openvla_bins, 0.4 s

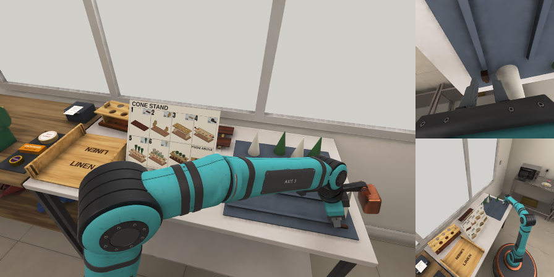R 428 269 729, 40 78 48, 22 -60 77, 28. Camera 700, 1 -79 -61

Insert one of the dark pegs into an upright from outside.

133 137 133 129 128 129 66
